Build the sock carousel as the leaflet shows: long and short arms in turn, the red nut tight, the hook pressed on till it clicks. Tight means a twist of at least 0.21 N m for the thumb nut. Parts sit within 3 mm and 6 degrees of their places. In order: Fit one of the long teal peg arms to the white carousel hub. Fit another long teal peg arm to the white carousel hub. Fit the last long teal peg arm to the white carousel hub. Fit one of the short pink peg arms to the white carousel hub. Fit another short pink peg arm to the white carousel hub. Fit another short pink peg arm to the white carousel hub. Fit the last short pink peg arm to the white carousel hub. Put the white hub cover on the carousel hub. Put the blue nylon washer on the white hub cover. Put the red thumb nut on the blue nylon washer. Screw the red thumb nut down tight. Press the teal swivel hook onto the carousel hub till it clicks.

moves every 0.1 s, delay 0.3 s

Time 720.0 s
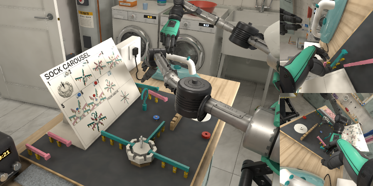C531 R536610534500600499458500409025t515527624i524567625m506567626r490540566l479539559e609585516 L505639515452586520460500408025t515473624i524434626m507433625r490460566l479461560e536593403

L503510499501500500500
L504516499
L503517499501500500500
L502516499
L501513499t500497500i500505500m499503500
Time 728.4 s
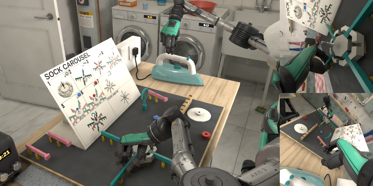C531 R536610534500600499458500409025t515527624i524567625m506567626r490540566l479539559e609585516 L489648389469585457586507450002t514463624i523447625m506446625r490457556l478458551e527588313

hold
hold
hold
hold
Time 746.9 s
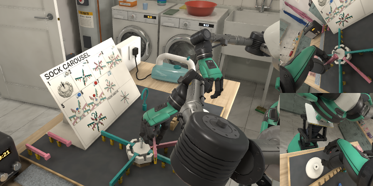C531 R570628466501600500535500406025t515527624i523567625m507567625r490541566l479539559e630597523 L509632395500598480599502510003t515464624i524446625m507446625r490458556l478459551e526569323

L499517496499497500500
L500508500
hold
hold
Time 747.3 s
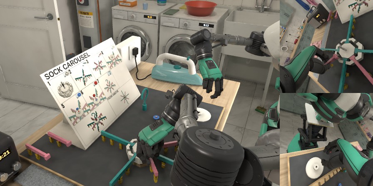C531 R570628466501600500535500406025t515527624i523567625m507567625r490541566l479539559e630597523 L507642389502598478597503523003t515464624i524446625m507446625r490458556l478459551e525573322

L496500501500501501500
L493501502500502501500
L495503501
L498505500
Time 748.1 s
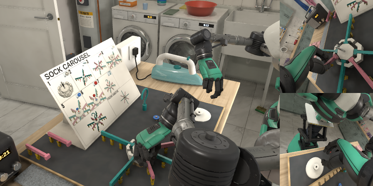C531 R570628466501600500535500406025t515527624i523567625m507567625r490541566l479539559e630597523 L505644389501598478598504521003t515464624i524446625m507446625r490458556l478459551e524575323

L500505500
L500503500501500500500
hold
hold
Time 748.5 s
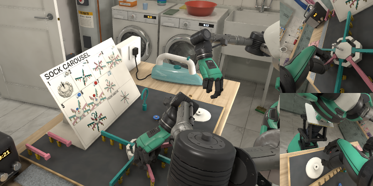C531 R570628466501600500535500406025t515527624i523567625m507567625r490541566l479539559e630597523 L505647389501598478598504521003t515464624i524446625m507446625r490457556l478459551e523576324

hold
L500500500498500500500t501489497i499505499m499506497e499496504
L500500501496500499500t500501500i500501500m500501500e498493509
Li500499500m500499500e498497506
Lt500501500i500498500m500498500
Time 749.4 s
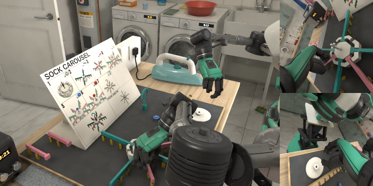C531 R570628466501600500535500406025t515527624i523567625m507567625r490541566l479539559e631597522 L506648390502597475598503521008t515466624i524443625m507444626r490457556l478459551e523575325

L501483500t500501500i500497500m499497500r500502507l500501504
L500478500500501500500
L500464500499504501500r500499503l500500502e508486493
L501449500499508501500r500500502e512483489
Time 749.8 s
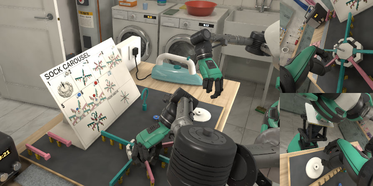C531 R570628466501600500535500406025t515527624i523567625m507567625r490541566l479539559e631597522 L506643390502597476598503521017t515470624i524439625m507438626r490458559l478460555e524574324

L502442502498515502500r500500502e515482485
L502442504497523504500l500500502
L501450506496528505500r500501501
L500461508496531505500r500501501l501500501
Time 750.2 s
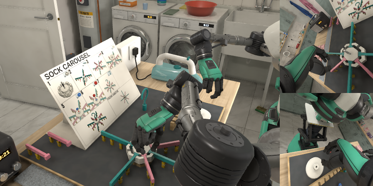C531 R570628466501600500535500406025t515527624i523567625m507567625r490541566l479539559e630597523 L506624390497597474599505509018t515470624i524437625m506437626r490459564l478460557e528567319

L500472510497532506500l501500501
L499481510499532507500
L499489510500532507500l500501501
L499494510500532507500
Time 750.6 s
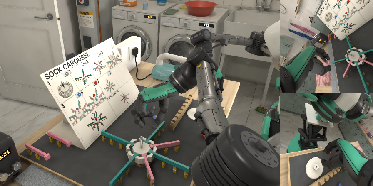C531 R570628466501600500535500406025t515527624i523567625m507567625r490541566l479539559e630597523 L505606393479594475593512466018t515470624i524437625m506437626r490460566l479460559e534567311

L499498511500532507500
L499501511501532506500
L498503510503531506500
L498504509504530506500
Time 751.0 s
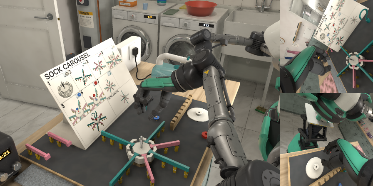C531 R570628466501600500535500406025t515527624i523567625m507567625r490541566l479539559e630597523 L504603398462592486571519432018t515470624i524437625m506437626r490460566l478461560e537573304

L498506508504527505500
L498508507503522503500
L498511504502514502500
L499512502501507501500
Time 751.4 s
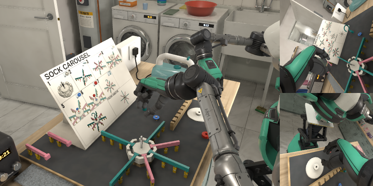C531 R570628466501600500535500406025t515527624i523567625m507567625r490541566l479539559e630597523 L503604403453587510529527408018t515470624i524437625m506437626r490460566l478461560e544586294

L500508501501503500500
hold
hold
hold
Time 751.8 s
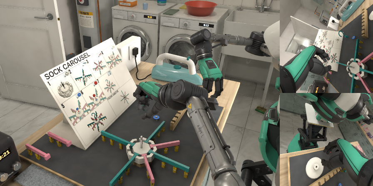C531 R570628466501600500535500406025t515527624i523567625m507567625r490541566l479539559e630597523 L502608405453586519516529406018t515470624i524437625m506437626r490460566l478461560e546589292

B500503500
B500511500
B499523501
L498501496 B499535502
R498499495501500499500 B498544503
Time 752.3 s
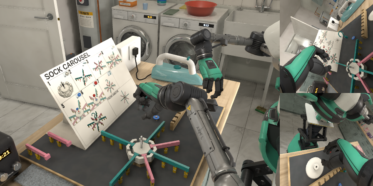C531 R570628466501600500535499406025t515527624i523567625m507567625r490541566l479539559e630597521 L502608405453586519516529406018t515470624i524437625m506437626r490460566l478461560e546589291

B498550503
B498553503
B498553503
B498550503
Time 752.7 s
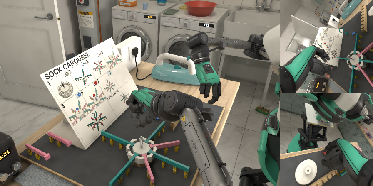C531 R563628451501600500535499406025t515527624i523567625m507567625r490541566l479539559e621597505 L495608390453586519517529406018t515470624i524437625m506437626r490460566l478461560e539589274

B498543502
B499534502
B499522501
B500510500
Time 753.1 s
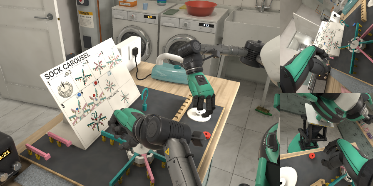C531 R554628434502600500536500407025t515527624i523567625m507567625r490541566l479539559e613597491 L487608371453586518517529406018t515470624i524437625m506437626r490460566l478461560e533589259

hold
R502500503
hold
hold
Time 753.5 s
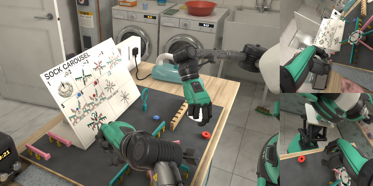C531 R550628424502600501536500407025t515527624i523567625m507567625r490541566l479539559e609597482 L483608361453586519517530406018t515470624i524437625m506437626r490460566l478461560e529589250

hold
hold
hold
L500500501
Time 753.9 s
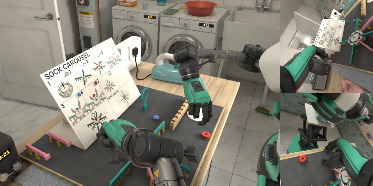C531 R550628424502600500536500407025t515527624i523567625m507567625r490541566l479539559e609597482 L483608362453586518517529406018t515470624i524437625m506437626r490460566l478461560e529589250

R500505500e496518500 L499506500e498507501
R499514499500500499500e492539499 L499515500e497517501
R499524500e490553499 L499524500500500499500e496527501
R498527501e490554499 L498528501e497530501
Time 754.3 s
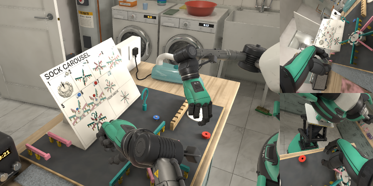C531 R550628425501600500536500407025t515527624i523567625m507567625r490541566l479539559e608599482 L483608362453586518517529406018t515470624i524437625m506437626r490460566l478461560e529590250

R500529500e491554498 L499529501e497530501
R501525499e491548498 L500524500e497527501
R501520499e491543498 L502519499e498525500
R501514499500500500500e489539498 L502514499e498523501
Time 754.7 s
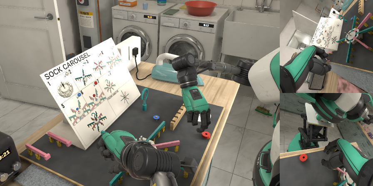C531 R549639425502600500536499407025t515527624i523567625m507567625r490541566l479539559e604621481 L482619362454587518518529406018t515470624i524437625m506437626r490460566l478461560e528602250

R501507499e487534498 L502506499500500501500e497519501
R501501500e490520499 L501500499e501505500
Re496507499 Le502496499
hold
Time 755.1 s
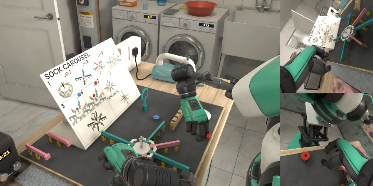C531 R550646425502600500536499407025t515527624i523567625m507567625r490541566l479539559e600638480 L483627362453587518518529406018t515470624i524437625m506437626r490460566l478461560e527611250

R501501499500500500500
hold
L497497504500501500500
L492492508500503500500
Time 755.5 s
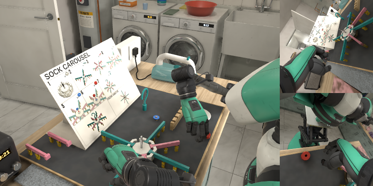C531 R550646424502600500536500407025t515527624i523567625m507567625r490541566l479539559e599640480 L483626362453586518518529406018t515470624i524437625m506437626r490460566l478461560e527611250

L481494518501507501500
L468502531502511502500
L459510540502514502500
L455514543502516503500
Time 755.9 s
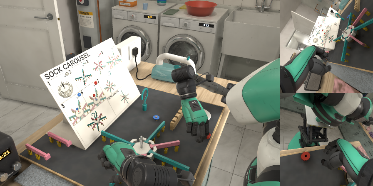C531 R550646424502600500536500407025t515527624i523567625m507567625r490541566l479539559e599640480 L481624364453586520515529406018t515470624i524437625m506437626r490460566l478461560e521613254

L455516543503516503500
L455517543503516503500
L455517543503516503500
L454516543503516503500
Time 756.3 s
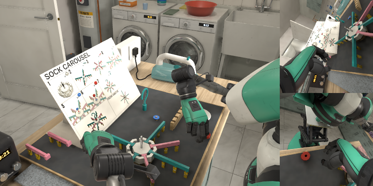C531 R550646424502600500536500407025t515527624i523567625m507567625r490541566l479539559e599640480 L464628381456584532494532406018t515470624i524437625m506437626r490460566l478461560e505622270

L455516541504515502500
L458515540504515502500
L462513536503513502500
L469511531502511502500
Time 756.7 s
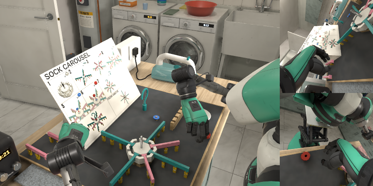C531 R550646424502600500536500407025t515527624i523567625m507567625r490541566l479539559e599640480 L445635399463582545471536411018t515470624i524437625m506437626r490460566l478461560e495631294

L477508523502508502500
L485505514501505501500
L491501507501502501500
hold
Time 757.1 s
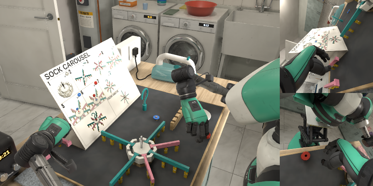C531 R550646425502600500536500407025t515527624i523567625m507567625r490541566l479539559e599640480 L432640412471579553457539419018t515470624i524437625m506437626r490460566l478461560e492630314

hold
hold
hold
hold
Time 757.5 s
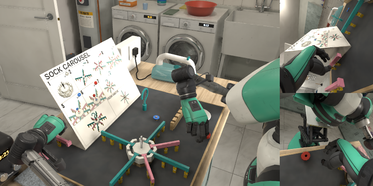C531 R550646424502600500536500407025t515527624i523567625m507567625r490541566l479539559e599640480 L428641417473578556452540422018t515470624i524437625m506437626r490460566l478461560e492626324

hold
L501500499
hold
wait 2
L499503503
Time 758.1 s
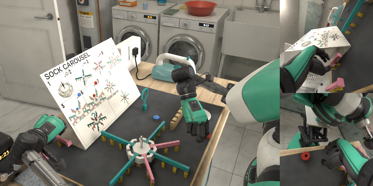C531 R550646424502600500536500407025t515527624i523567625m507567625r490541566l479539559e599640480 L428641416473578556452540421018t515470624i524437625m506437626r490460566l478461560e492627324

L499506506
L498510510
L497512511
L497511509
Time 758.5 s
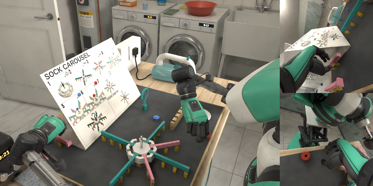C531 R550646424502600500536500407025t515527624i523567625m507567625r490541566l479539559e599640480 L427643417473578556452540421018t515470624i524437625m506437626r490460566l478461560e492627325

L497508507t500497500i499503500m500504500
L498505504t500495500i499505500m500506500
L499503502t500495500i500505500m500506500
Lt500495500i500505500m500506499
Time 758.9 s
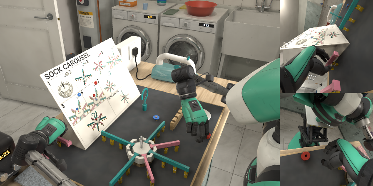C531 R550646425502600500536500407025t515527624i523567625m507567625r490541566l479539559e599640480 L426647421473578556452540422016t515469624i524438625m506438626r490460566l478461560e494625332

Lt500501500i500505500m500501499
Lt500501500i500506500
Lt500498499i500503499m500502499
L501498499t501488497i499503498m500506498r500500499l501500499
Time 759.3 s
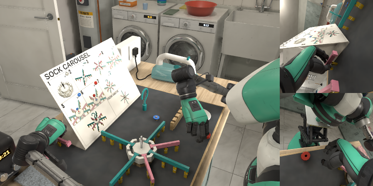C531 R550646424502600500536500407025t515527624i523567625m507567625r490541566l479539559e599640480 L426648422473578556452540421007t515465625i524444626m506443626r490460566l478461560e494625333

L502495497t502480493i498506497m500509496r500500497l501500497
L503491494t503475490i498509496m499511495
L505487491t502477491i498510496r500500497l501500497
L506483489i497511495r500500497l501499497
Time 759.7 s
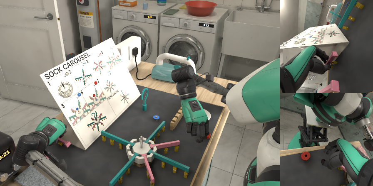C531 R550646425502600500536499407025t515527624i523567625m507567625r490541566l479539559e599640480 L426647421472578556453540421004t516464624i524446625m506445625r490460565l479461559e494626332

L507482488e497500477
L506485489r500500497l500500498
L504489492l500500498
Lr500499497l500500498
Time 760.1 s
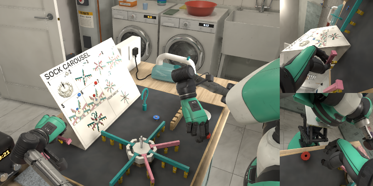C531 R550646424502600500536500407025t515527624i523567625m507567625r490541566l479539559e599640480 L428642418472578556452539421003t515463624i523446625m506446625r490460561l479461555e493627326

L501498499
Ll500499499
hold
R500499500 L500499500r500499499l500499499
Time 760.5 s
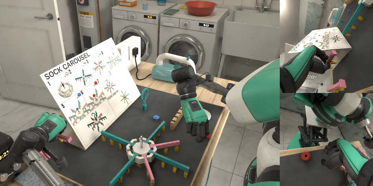C531 R550646424502600500536500407025t515527624i523567625m507567625r490541566l479539559e599640480 L429638415472578556452539421003t515463624i523446625m505446625r490460558l479460553e492626321

R501493500500500501500e499499497 L501492500e504500505
R501485499e499494493 L502482499501500501500e508494512
R502477499e499486490 L502473499t501478491r499499499l500499499e512483516
R502472499e499481490 L502469499e513474518
R502474500501500500500e499481491 L501474500e512471517
R500479500e501481492 L500480500e511471514
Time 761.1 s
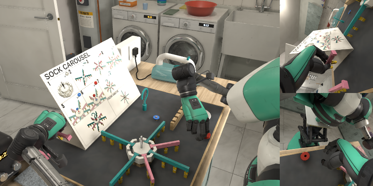C531 R550643425501600500536500407025t515527624i523567625m507567625r490541566l479539559e598639478 L429635415472578556452540422003t515463624i523446625m505446625r490459557l478459551e493626323

R499481500e502481492 L499483500e510468513
R499481500e502481492 L499483500e510464513
R500486500e504483492 L500488501499500500500e510462513
R500494501499500499500e504490495 L500497501e508473511
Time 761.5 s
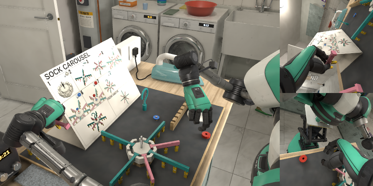C531 R550632424501600501536501407025t515527624i523567625m507567625r490541566l479539559e598629474 L430623415472577557452540422003t515463624i523446625m505446625r490458556l478458551e499611331

Le504489506
R499501500
hold
Li499510496r500499500
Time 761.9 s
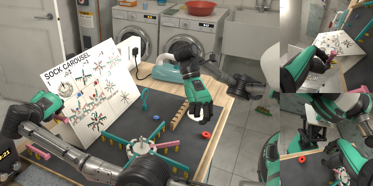C531 R550627424502600500536499407025t515527624i523567625m507567625r490541566l479539559e600624472 L430619415472578557452540422003t515463624i523446625m505446625r490458556l478458551e502599335

L501497499500499500500
L506499499499497500500
L512502497498495501500
R500500500 L517504496497493502500
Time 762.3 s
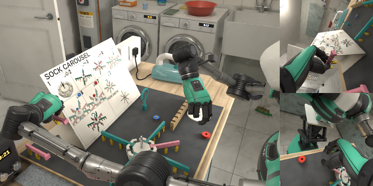C531 R550627425502600500536499407025t515527624i523567625m507567625r490541566l479539559e600624472 L429619415472578556452540422003t515463624i524446625m505446625r490458556l478458551e502600335

L524507495497490502500
L531510495496488502500
L535511494495487503500
L541513493494484503500
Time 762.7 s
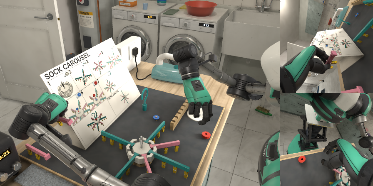C531 R550627425502600500536499407025t515527624i523567625m507567625r490541566l479539559e600624472 L433620414467579552457536417003t515463624i524446625m506446625r490457556l478458551e503614330

L551519492492480503500
L559523491490477503500
L561523490490475502500
L555522491490477501500m500511494
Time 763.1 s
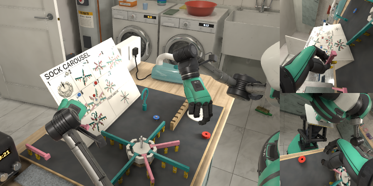C531 R550627425502600500536499407025t515527624i523567625m507567625r490541566l479539559e600624472 L449627410453581535478527406003t515463624i524446625m506446625r490457556l478458551e513637317

L546520492491480500500
L533517494494486500500
L519512497496492500500
L508507499498496500500
